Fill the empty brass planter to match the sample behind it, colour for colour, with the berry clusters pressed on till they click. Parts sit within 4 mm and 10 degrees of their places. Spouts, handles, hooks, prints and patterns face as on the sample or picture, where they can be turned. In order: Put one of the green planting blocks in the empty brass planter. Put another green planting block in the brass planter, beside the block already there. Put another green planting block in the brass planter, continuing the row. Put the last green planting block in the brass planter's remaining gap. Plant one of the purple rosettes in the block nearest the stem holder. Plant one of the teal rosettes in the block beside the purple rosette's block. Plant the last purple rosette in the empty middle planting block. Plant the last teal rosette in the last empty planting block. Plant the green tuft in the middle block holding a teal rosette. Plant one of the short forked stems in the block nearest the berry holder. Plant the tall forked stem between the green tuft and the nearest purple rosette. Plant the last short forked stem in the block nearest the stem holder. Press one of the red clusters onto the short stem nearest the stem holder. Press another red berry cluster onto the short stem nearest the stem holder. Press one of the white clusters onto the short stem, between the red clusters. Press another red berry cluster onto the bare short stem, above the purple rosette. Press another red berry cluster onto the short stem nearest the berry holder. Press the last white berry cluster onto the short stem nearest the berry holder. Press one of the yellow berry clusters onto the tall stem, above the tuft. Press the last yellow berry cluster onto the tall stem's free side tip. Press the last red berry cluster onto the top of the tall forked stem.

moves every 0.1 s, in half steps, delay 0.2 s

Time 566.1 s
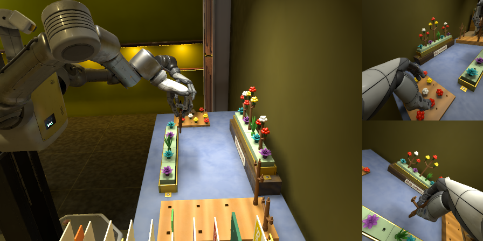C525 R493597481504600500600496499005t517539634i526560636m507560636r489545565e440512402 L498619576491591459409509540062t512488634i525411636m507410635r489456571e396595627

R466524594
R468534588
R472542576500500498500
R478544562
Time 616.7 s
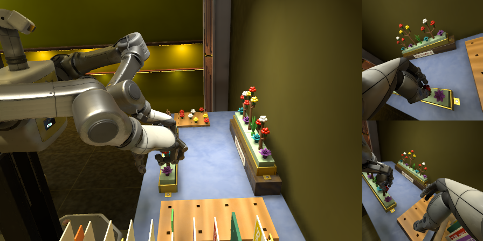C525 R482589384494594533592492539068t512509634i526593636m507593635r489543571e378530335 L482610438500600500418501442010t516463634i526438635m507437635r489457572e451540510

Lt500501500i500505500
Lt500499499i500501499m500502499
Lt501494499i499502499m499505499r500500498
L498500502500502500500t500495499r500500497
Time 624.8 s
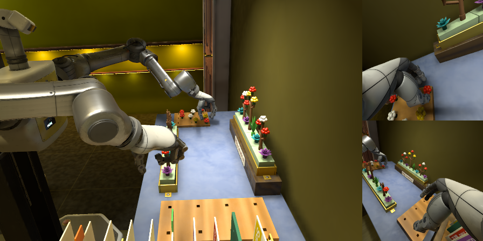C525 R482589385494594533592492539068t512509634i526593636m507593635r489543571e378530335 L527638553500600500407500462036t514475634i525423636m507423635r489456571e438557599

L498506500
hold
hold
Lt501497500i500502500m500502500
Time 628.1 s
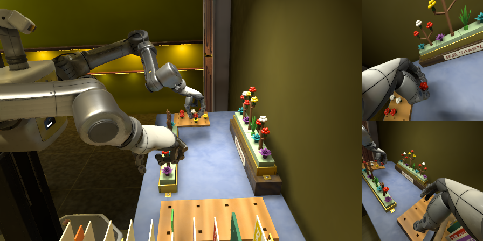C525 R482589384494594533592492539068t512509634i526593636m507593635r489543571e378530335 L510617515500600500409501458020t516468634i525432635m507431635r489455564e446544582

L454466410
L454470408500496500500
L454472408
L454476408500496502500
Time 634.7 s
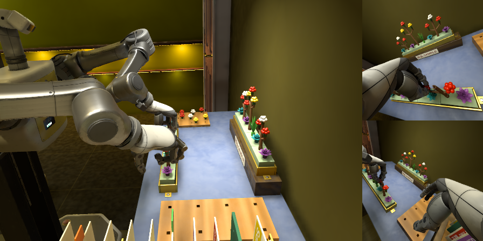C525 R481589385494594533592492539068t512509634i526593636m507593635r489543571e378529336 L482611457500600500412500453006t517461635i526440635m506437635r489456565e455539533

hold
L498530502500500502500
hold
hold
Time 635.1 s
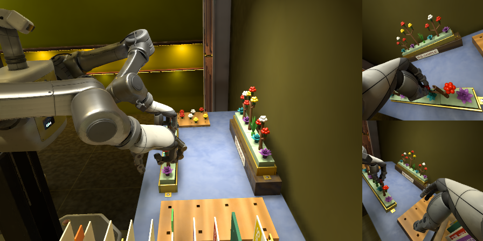C525 R481589385494594533592492539068t512509634i526593636m507593635r489543571e379529336 L482611457501600499412501453006t517461635i526440635m506437635r489456565e455540532

L498518502t501492498i499505499m500505499
L498508500t501492498e498496492
L498498496t501492498r500500501e498494494
L496492492t501494498i499503499m500504499e498496490
L496492494t500498500i500501500m500501500
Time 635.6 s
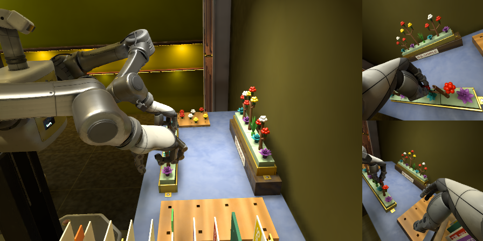C525 R482589385494594533592492539068t512509634i526593636m507593635r489543571e378530336 L483611457500600500412500453005t517460635i526441636m506438636r489456565e455538532

Lt500501500i500499500m500499500r500500499
Li500498500
Lt500501500m500498500
Lt500501500i500498500
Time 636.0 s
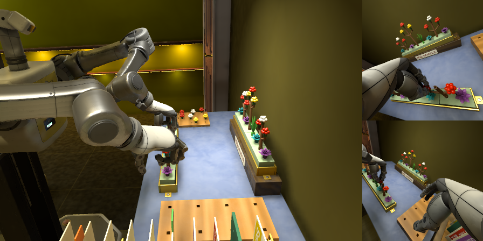C525 R482589384494594533592492539068t512509634i526593636m507593635r489543571e378530335 L482610456500600500412500453007t517461635i526440636m506437636r489456566e455538531

Lt499503500i500496500m500496500
Lt499506500i500490500m500493499r500500502
Lr500501504
Li500496500m500497500r500501505
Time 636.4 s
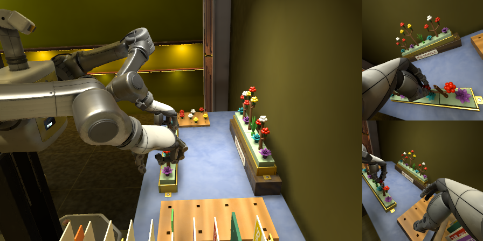C525 R482589384494594533592492539068t512509634i526593636m507593635r489543571e378530335 L482610456500600500412500453013t516464635i526436636m506433636r489456565e455538531

Lm500501500
Lr500500502
hold
hold
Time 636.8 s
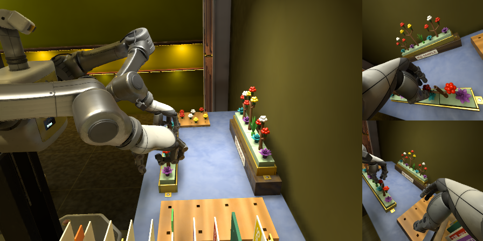C525 R482589384494594533592492539068t512509634i526593636m507593635r489543571e378530335 L482610456500600500412500453022t516468635i526430636m506430635r489457570e455538531

L498494502
L498488504
L502478508
L506472514500498500500t500501499
L520472538500496500500t499505499i500496499m500496500
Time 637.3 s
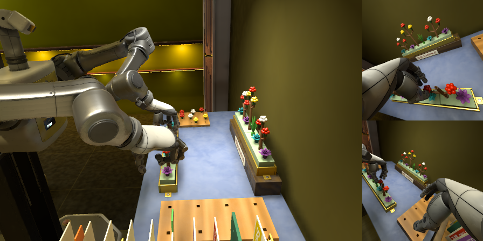C525 R482589384494594533592492539068t512509634i526593636m507593635r489543571e378530335 L483608456500600499412500453022t515468635i526430636m506430635r489457571e455537532

L536476562500494500500t499508500i500493500m500493501
L544486584500492500500t499506500m500494500
L544498598500492500500e498502576
L540508604500492500500i500499500e494502580
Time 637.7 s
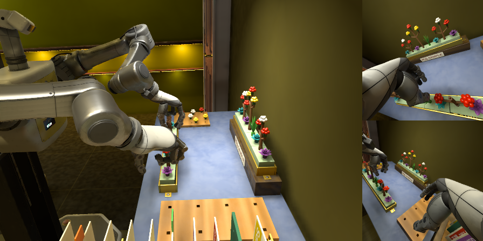C525 R482589385494594533592492539068t512509634i526593636m507593635r489543571e378530335 L489603468500600499414500450034t514474634i526424636m506424636r489457571e454535542

L536512604500492500500
L532518604502490500500
L530520604500490498500
L528524604500492498500
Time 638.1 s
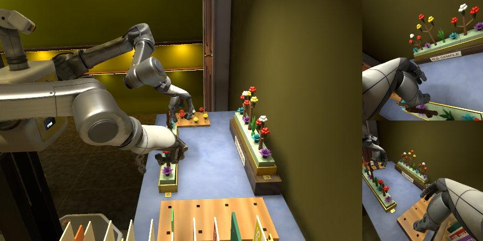C525 R482589385494594533592492539068t512509634i526593636m507593635r489543571e378530335 L497605487499600499416499445036t514475634i526423636m506424635r489457571e453535556

L526528606500492500500e482516568
L522530606502490500500
L520530604500490500500
L518532604500492500500
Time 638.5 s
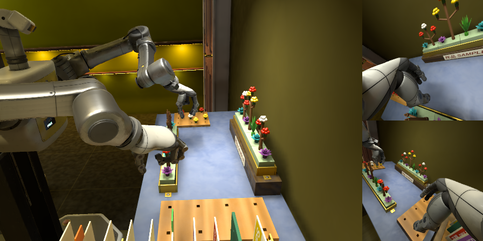C525 R482589385494594533592492539068t512509634i526593636m507593635r489543571e378530335 L504612511500600500421500439036t514475634i526423636m506423635r489457571e448540576

L516534606500492500500e472520562
L514534606500490498500e472518556
L512534604502490498500e472520552
L510536604502492498500e470524552
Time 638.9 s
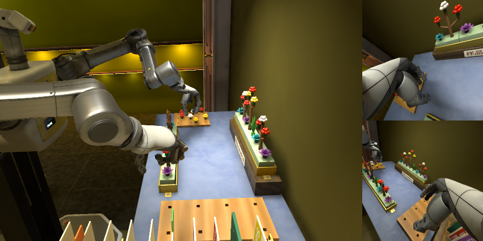C525 R482589385494594533592492539068t512509634i526593636m507593635r489543571e378530335 L507618530499600499424499435036t514475634i526423636m506423635r489457571e443543587

L506538604500492500500e466522552
L500536604500492500500e466518548
L496532598500492498500
L490528586500492500500
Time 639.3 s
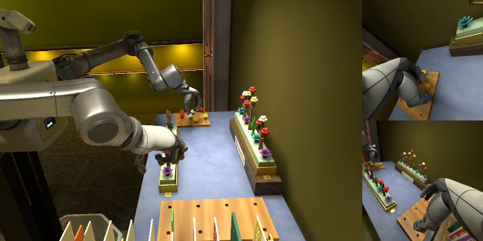C525 R482589385494594533592492539068t512509634i526593636m507593635r489543571e378530335 L509627555500600500429500430036t514475634i526423636m506423635r489457571e434548602

L488522568500494500500
L490516544500496498500
L492510524
L496504510500498500500
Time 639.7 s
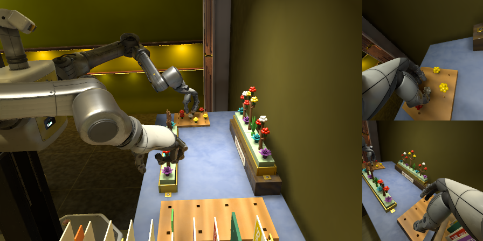C525 R482589385494594533592492539068t512509634i526593636m507593635r489543571e378530335 L507632570500600500432500427036t514475634i526423636m506423635r489457571e428550609

hold
L498500500
hold
hold
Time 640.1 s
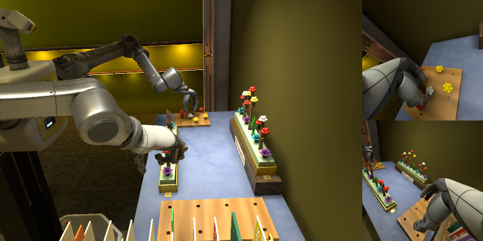C525 R482589385494594533592492539068t512509634i526593636m507593635r489543571e378530335 L507633571500600500433500426036t514475634i526423636m506423635r489457571e427551610

hold
L498506498500502500500
L498516498
L500528498500502498500
L500534500500502498500e510518494
L498526500e508510494
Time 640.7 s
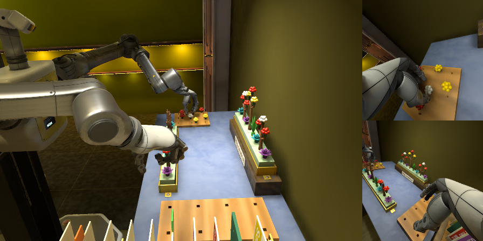C525 R482589385494594533592492539068t512509634i526593636m507593635r489543571e378530335 L507636570500600500432500427036t514475634i526423636m506423635r489457571e428553609

L498516500
L498506500
hold
hold
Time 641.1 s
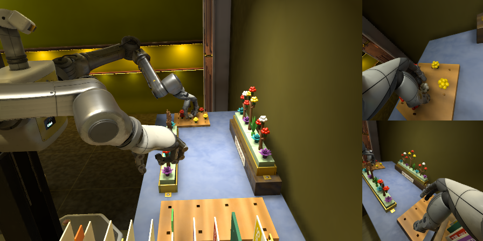C525 R482589385494594533592492539068t512509634i526593636m507593635r489543571e378530335 L507641570501600500431500427036t514475634i526423636m506423635r489457571e429554609

Lt501497500i500504500m500503500
Lt501495500i500506500m500505500
Li500506500
Lt501496500i500506500m500505500
Lt500497500i500506500m500505500
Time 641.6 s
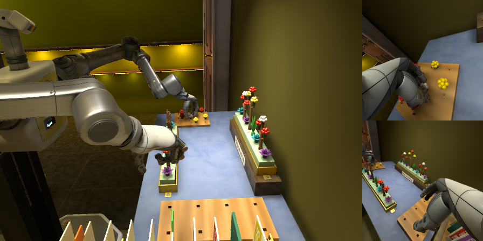C525 R482589385494594533592492539068t512509634i526593636m507593635r489543571e378530335 L507641570501600500431500427030t515472634i526427636m506426635r489457571e429555609

Lt500497500i500506499m500505500
Lt500501500i500501499m500505500
Lt500498500i500502500m500501500
Lt501493498i499503499m500501499r500500498
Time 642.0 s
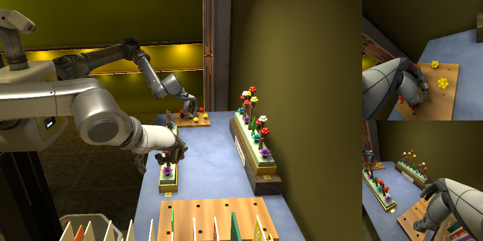C525 R482589385494594533592492539068t512509634i526593636m507593635r489543571e378530335 L507641570501600500431500427021t515470634i526434636m506432635r489457571e429555609

Lm500500499r500500497
Lt501494499i499504499m500502499r500500497
Lr500499497
Lt500496499
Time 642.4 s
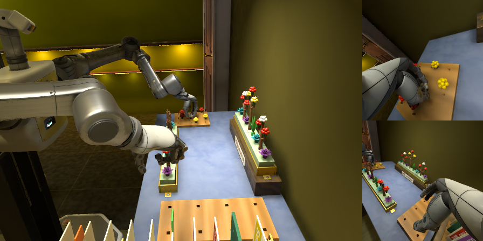C525 R482589385494594533592492539068t512509634i526593636m507593635r489543571e378530335 L507641570501600500431500427020t515469634i526434635m506432635r489457569e429555609

Lt500495499r500499498
hold
L498496502
L498492502
L498484498
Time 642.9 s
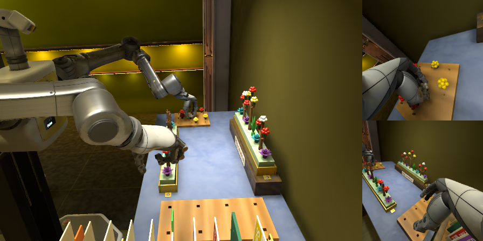C525 R482589385494594533592492539068t512509634i526593636m507593635r489543571e378530335 L507641570501600500431500427020t515470634i525434636m506433635r489455565e429555609

L500476492
L504468474500502500500
L510460448500504500500
L510454424502506500500e536480458
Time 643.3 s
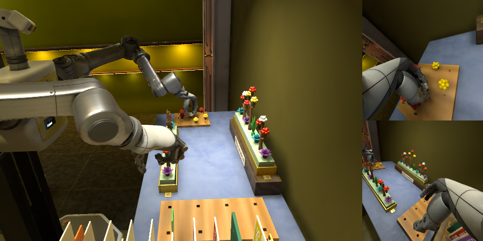C525 R482589385494594533592492539068t512509634i526593636m507593635r489543571e378530335 L507637569501600500431500427020t515470634i525434636m506433635r489455565e429553608

L504452408502508500500e542474446
L498452398500508502500
L494454396500506502500
L492456396500506500500
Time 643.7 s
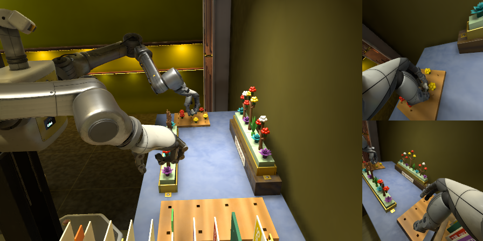C525 R482589385494594533592492539068t512509634i526593636m507593635r489543571e378530335 L509628552501600501428501431020t515470634i525434636m506433635r489455565e437548599

L488458398500508500500e538478434
L484460398500508500500
L482460396500508500500t500494499i500504499
L480462396500506500500t500494499
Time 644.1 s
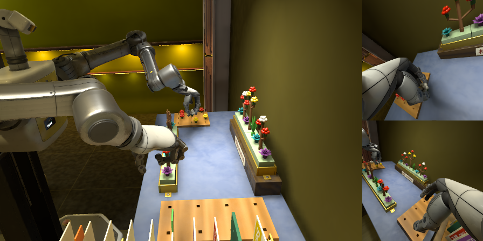C525 R482589385494594533592492539068t512509634i526593636m507593635r489543571e378530335 L508619530500600501424501434020t515470634i525434636m506433635r489455565e444543586

L480464398500506502500t500493499r500500499e528482426
L478464398500508502500t500493499e524478424
L474466398500508500500t500493499e522482420
L472466396498508500500t500494498e520486418
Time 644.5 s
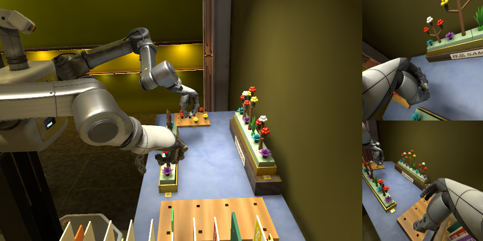C525 R482589384494594533592492539068t512509634i526593636m507593635r489543571e378530335 L504612508500600501421501438020t515469634i526434636m507433635r489455565e450539570

L472468398498508500500e516486416
L470470398498508500500e512486412
L466474398500506500500
L462474398500506500500
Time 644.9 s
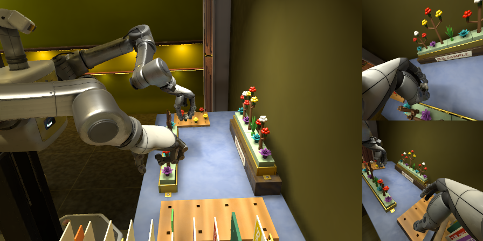C525 R482589384494594533592492539068t512509634i526593636m507593635r489543571e378530335 L499605486500600501418500443020t515469634i526434636m507433635r489455564e453535553

L460478398500508500500
L458482402498508500500
L456488410500506500500e492494416
L458494426500506500500
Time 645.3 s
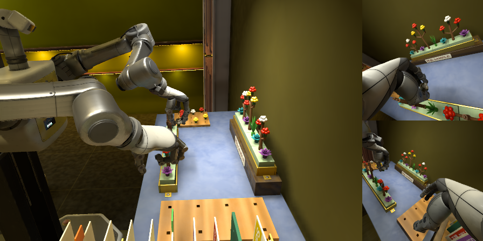C525 R482589384494594533592492539068t512509634i526593636m507593635r489543571e378530335 L492601466500600502416501446020t515469634i526434636m507433635r489455564e454534539

L464502444
L474508466498504500500
L486510484t500495499
L492510496t500495499
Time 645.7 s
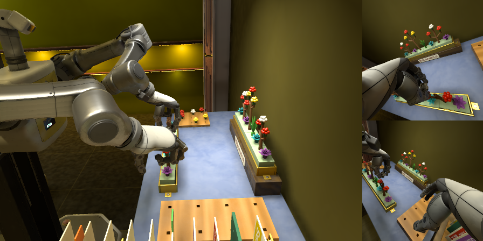C525 R482589384494594533592492539068t512509634i526593636m507593635r489543571e378530336 L483600449500600502413501450020t515469634i526434636m507433635r489455564e452534523

L496506500t500495499m500501500
L498502502t500495499r500500501
hold
hold
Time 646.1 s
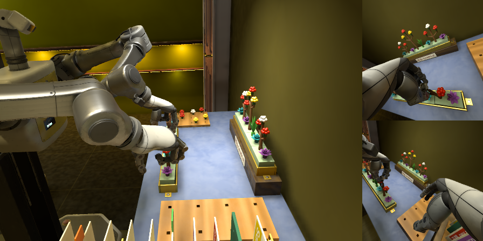C525 R482589385494594533592492539068t512509634i526593636m507593635r489543571e378530336 L482602447499600501413500451020t515469634i526434636m507432635r489455564e453535522

hold
hold
hold
L498498504
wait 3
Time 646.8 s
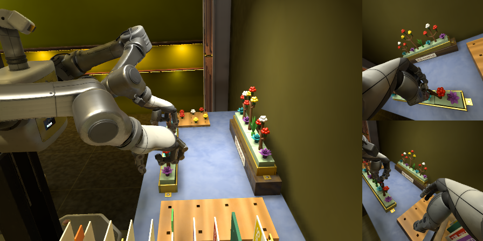C525 R482589384494594533592492539068t512509634i526593636m507593635r489543571e378530335 L482602447499600501413500451020t515469634i526434636m507432636r489455565e453535522

hold
L496502502
L496506504
L498508504
L500508504
L498506504
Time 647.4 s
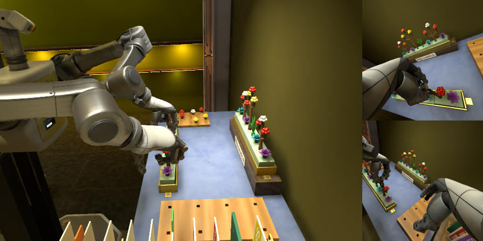C525 R482589384494594533592492539068t512509634i526593636m507593635r489543571e378530335 L482603448499600501413500451020t515469634i526434636m507432636r489455565e453535522

L498504504
hold
hold
hold
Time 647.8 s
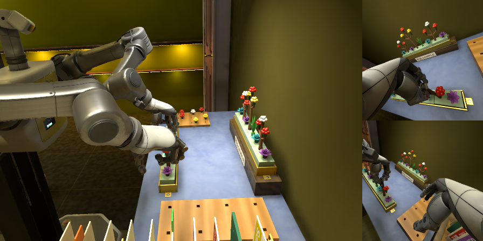C525 R482589384494594533592492539068t512509634i526593636m507593635r489543571e378530335 L482605448499600501413500451020t515469634i526434636m507432636r489455565e453536522

L496500500t501490498i498506498m500504498
L494502500502498500500t501490498i499506498m500505498
L494502500t500497500i500502500m500501500
Lt500501500i500499500m500499500
Lt500501500i500499500m500498500
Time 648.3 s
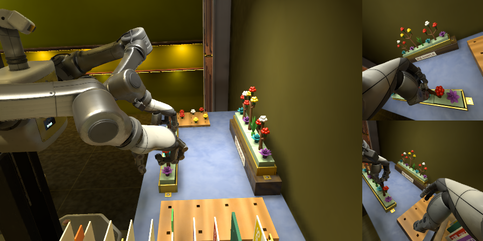C525 R482589384494594533592492539068t512509634i526593636m507593635r489543571e378530335 L482606448499600502413501450020t515469634i526434636m507433635r489455565e453537521

L498498502t500501500i500499500
Lt500501500i500499500m500498501
Lt500502500i500497500m500497501
Li500498500m500498500
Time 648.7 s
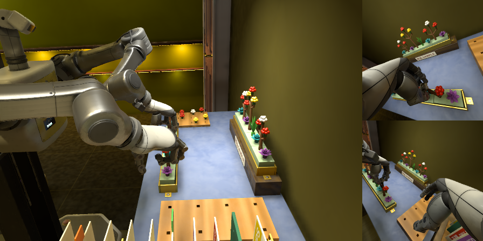C525 R482589385494594533592492539068t512509634i526593636m507593635r489543571e378530335 L482606448499600502413501450023t515471634i526433636m507431635r489455565e453537521

Li500496500m500498500r500501502
Lt500499500r500501504
L498496502t500498500m500500499r500501504
L500486504498500498500i499500500r500500503
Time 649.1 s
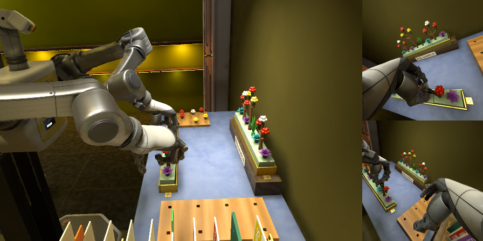C525 R482589384494594533592492539068t512509634i526593636m507593635r489543571e378530335 L482606447499600502413501450028t515472634i526429636m507428636r489456567e453537521

L500478504496500498500t500497500i499504500m500503500r500500502
L500482504t501495500i500505499m500504500
Lt500499500i500502500m501500500r500500501
Lt501493498i500504499m500503499r500500499
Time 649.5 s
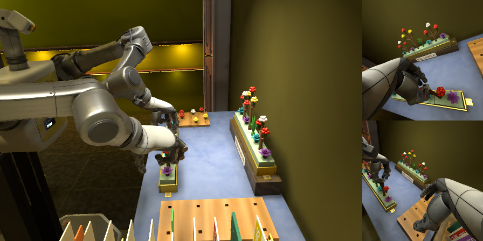C525 R482589385494594533592492539068t512509634i526593636m507593635r489543571e378530335 L482603448500600501413500450022t515469634i526432636m507431635r489456571e453535523

Lt500499500i500501500m500502500r500500501
Lt500497499i500502499r500500501
Lt500492498i499504499m500503499r500500498
Lt500501500i500499500m499500500r500500499
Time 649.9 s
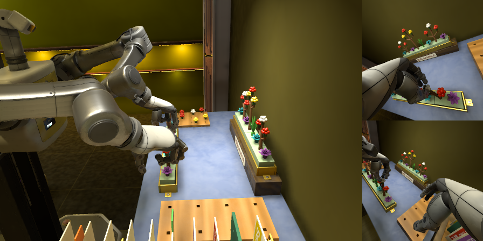C525 R482589384494594533592492539068t512509634i526593636m507593635r489543571e378530335 L482603448500600501413500450016t516465634i526434635m507433635r489457572e453535523

Lt500498500i500501500m500502499
Lt499504502i501498501m500499501r500500502
Lr500500501
Lt500502501
